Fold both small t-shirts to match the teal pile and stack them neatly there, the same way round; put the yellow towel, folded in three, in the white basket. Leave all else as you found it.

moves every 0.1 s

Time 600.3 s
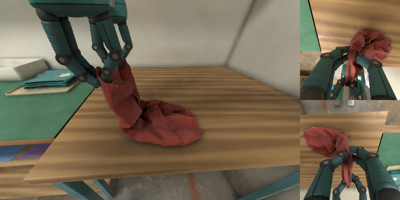C536 R476518294500599510400500494000t500492646i512506648m488505647e552460287 L476519321500600495600500507000t500510646i512494647m488495647e414463283 E500536

R474517498 L475516499
R475518498 L476517499
R476518498 L478517499
R478519497 L479517498
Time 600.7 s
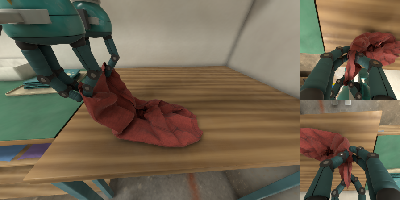C536 R465526293500599510400500494000t500492646i512506648m488505647e541465286 L466526321500600495600500507000t500510646i512494647m488495647e406466280 E500536

R479520498 L479519498
R479521498 L480521499
R481523498 L481522499
R482524498 L482522499
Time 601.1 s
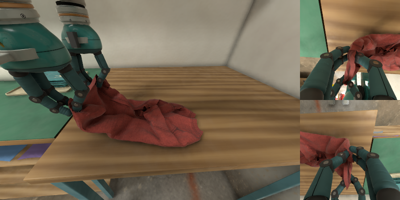C536 R456535292500599510400500494000t500492646i512506648m488505647e532470283 L457535320500600495600500507000t500510646i512494647m488495647e400470276 E500536

R482524498 L483523499
R483524498 L484524499
R484524498e482510490 L485523499
R484524499 L486523499
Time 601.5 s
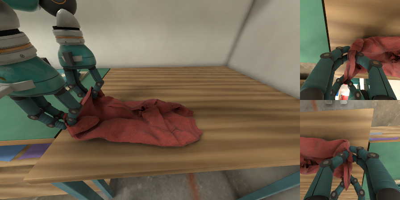C536 R449546291500599510400500494000t500492646i512506648m488505647e524476279 L450545320500600495600501507000t500510646i512494647m488495647e396475273 E500536

R486522499 L487521499
R490519498 L490518500
R493514499 L493513500
R494510499 L496510500
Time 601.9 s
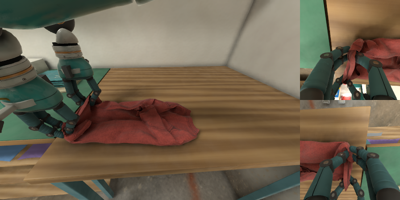C536 R445553291499599510400500494000t500492646i512506648m488505647e518480274 L446553320500600495600500507000t500510646i512494647m488495647e394478271 E500536

R497505500 L497505500
R499502499 L499502500
hold
hold
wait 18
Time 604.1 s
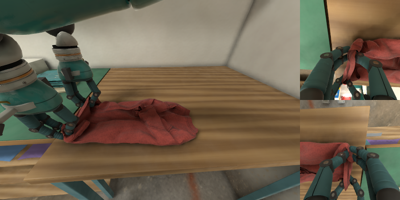C536 R445554291499599510400500494000t500492646i512506648m488505647e517481274 L446554320500600495600501507000t500510646i512494647m488495647e394479271 E500536

R499502500t500527483i500479488m500480489 L499501500t500474485i500521489m500519490
R498503500t500512492i500493494m500494495 L497502500t500488493i500508495m500506495
R498503500t500492498i500510498m500511499 L496503500t500506499i500491499m500490499
R498503500t500484499i500517499m500518500 L496503500t500514500i500484500m500483500
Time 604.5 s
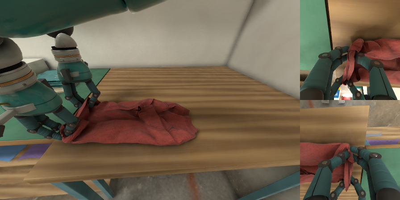C536 R444555291499599510400500494002t500490644i512509645m488509645e516481273 L445554320500600495600500507006t500513645i512490646m488490646e394479271 E500536

R497504500t500481501i500518501m500519501 L497503500t500515501i500483500m500482501
R498503500t500487501i500512501 L497503499t500513500i500487500
R499502500t500495500i500504500m500505500 Lt500504500i500495500m500495500
Rt500499500 L499501500m500500499
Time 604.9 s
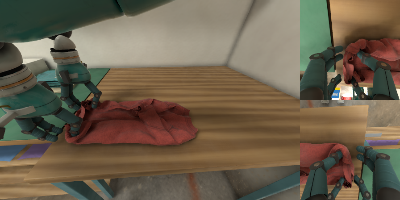C536 R443556291499599510400500494032t500475645i512523646m488524647e515482272 L444555320500600495600500507034t500526645i512476647m488476647e393479270 E500536

Rm500499500
Lt500495499i500504499m500504499
Lt500491497i500507498m500507499
Rt500501500 Lt500491497i500508498m500508499
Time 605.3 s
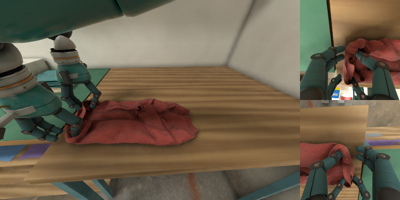C536 R443556291499599510400500494031t500475645i512523646m488523646e515482272 L444555320500600495600501507023t500520644i512480645m488480646e393479270 E500536

Li500505499m500505499
Lt500499500i500502500m500502500
Lt500501502i500500501
Lt500503502i500499501m500499501
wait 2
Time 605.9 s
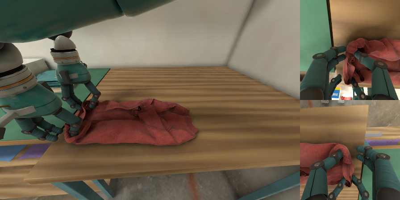C536 R443556291499599510400500494030t500476645i512523646m488523646e515482272 L444555320500600495600501507019t500519645i512482646m488483646e393479270 E500536

Rt500500501
R499500500
R496500500 L496501499t500501501i500499501
R492501499 L490501499
R488501499 L485501499
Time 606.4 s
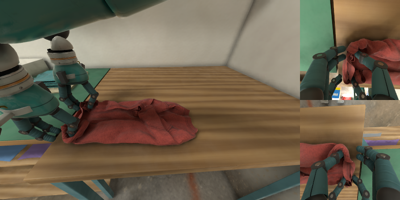C536 R441556291499599510400500494030t500476646i512523646m488523646e513482271 L441556319500600495600501507021t500520645i512481647m488483646e392479269 E500536

R486501499 L483501499
R490498499t500500499 L485499499
R494494499 L489494499t500504500i500496500m500494501
R498485500 L493485500
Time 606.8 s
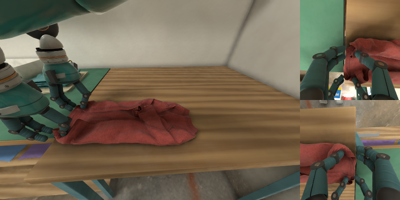C536 R437555290499599510400500494030t500476645i512523646m488523646e509482267 L435554319500600495600501507025t500522646i512480647m488480646e389478267 E500536

R500476501 L496477500
R500474501 L498474500m500498500
R500477500 L500477500
R503482500 L502482500
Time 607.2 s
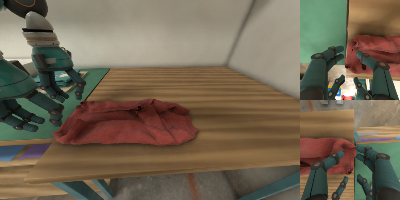C536 R437544290499599510400500494030t500476645i512523646m488523646e510477269 L435544319500600495600500507030t500524646i512477647m488477647e387473266 E500536

R505485500e507488508 L504485501
R508487500 L508487501
R512487501 L511488501
R515488501 L515488501
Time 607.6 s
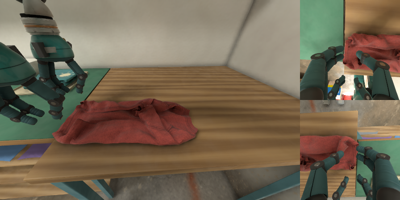C536 R441538291499599510400500494030t500476645i512523646m488523646e514472273 L438538319500600495600501507030t500524646i512477647m488477647e388471267 E500536

R518489500 L517489501
R521490500 L520490502
R523491501 L523491502
R525492501 L526491502
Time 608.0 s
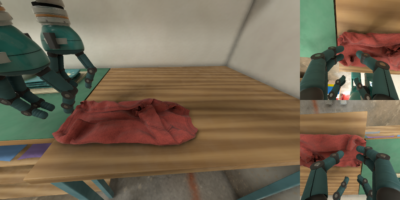C536 R450534291499599511400500494030t500476645i512523646m488523646e524470279 L448534320500600495600501507030t500524646i512477647m488477647e392470271 E500536

R528493500 L528492502
R531494500 L531494503
R532495501 L533495503
R530496501 L532497503
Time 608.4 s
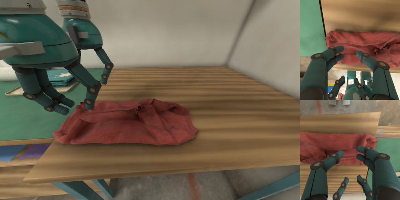C536 R463531291499599511400500494030t500476645i512523646m488523646e537469284 L461531321500600495600501507030t500524646i512477647m488477647e401470277 E500536

R526498500e525495506 L528498502
R520499500 L521500501
R514499501 L515500501
R508501500 L508500501
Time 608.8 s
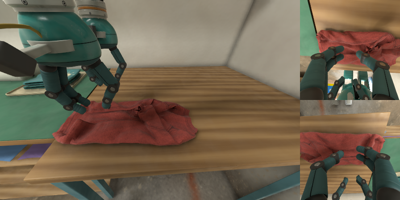C536 R471531291499599511400500494030t500476645i512523646m488523646e546468286 L469531322500600494600501507030t500524646i512477647m488477647e408470280 E500536

hold
hold
hold
B501498498
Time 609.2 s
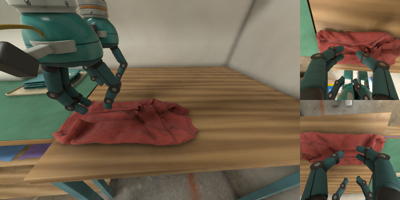C536 R472531291499599510400500494030t500476645i512523646m488523646e547468287 L469531322500600495600501507030t500524646i512477647m488477647e409470281 E500536

B504491492
B508482484
B510476478
B511474475
